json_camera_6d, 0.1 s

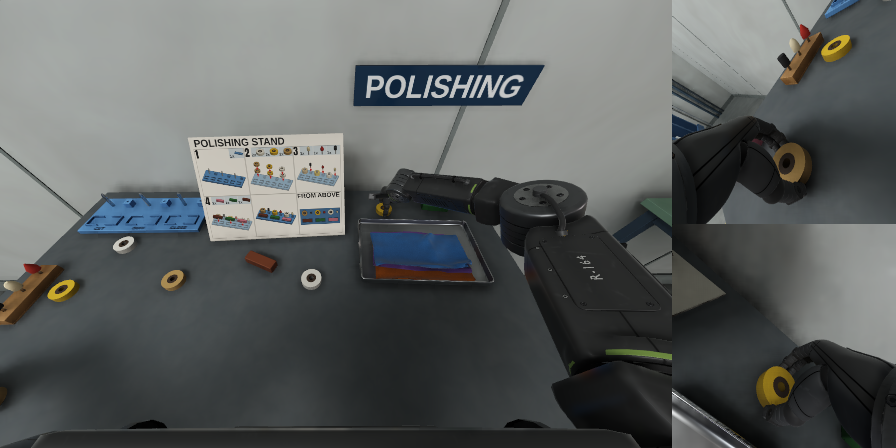R 168 -55 781, 0 67 75, 3 -75 67, 45, tips 13 11 104, 20 69 105, 5 69 105, -8 35 47, -18 35 43. L -677 341 425, 0 67 75, 89 34 -30, 45, tips 13 -9 104, 20 -67 105, 5 -67 105, -8 -35 48, -18 -35 43. Base. Head 0 48. Camera 559, 0 -67 -74
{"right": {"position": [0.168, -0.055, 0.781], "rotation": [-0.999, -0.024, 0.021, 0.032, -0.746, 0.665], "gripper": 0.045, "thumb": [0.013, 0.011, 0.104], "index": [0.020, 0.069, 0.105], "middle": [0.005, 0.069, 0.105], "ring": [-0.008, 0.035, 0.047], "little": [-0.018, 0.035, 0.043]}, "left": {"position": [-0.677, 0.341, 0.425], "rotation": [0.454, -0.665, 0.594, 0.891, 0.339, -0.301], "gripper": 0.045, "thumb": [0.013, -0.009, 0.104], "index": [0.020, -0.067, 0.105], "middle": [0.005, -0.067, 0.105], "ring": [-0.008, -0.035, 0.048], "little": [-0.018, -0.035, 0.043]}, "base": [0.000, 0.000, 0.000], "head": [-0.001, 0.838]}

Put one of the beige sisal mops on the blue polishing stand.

{"right": {"position": [0.168, -0.056, 0.780], "rotation": [-0.999, -0.024, 0.021, 0.032, -0.746, 0.665], "gripper": 0.030, "thumb": [0.013, 0.024, 0.102], "index": [0.020, 0.063, 0.104], "middle": [0.005, 0.064, 0.104], "ring": [-0.009, 0.036, 0.047], "little": [-0.018, 0.035, 0.042]}, "left": {"position": [-0.677, 0.339, 0.424], "rotation": [0.454, -0.665, 0.594, 0.891, 0.339, -0.301], "gripper": 0.030, "thumb": [0.013, -0.021, 0.103], "index": [0.020, -0.063, 0.104], "middle": [0.005, -0.062, 0.104], "ring": [-0.008, -0.036, 0.047], "little": [-0.018, -0.034, 0.043]}, "base": [0.000, 0.000, 0.000], "head": [-0.002, 0.837]}
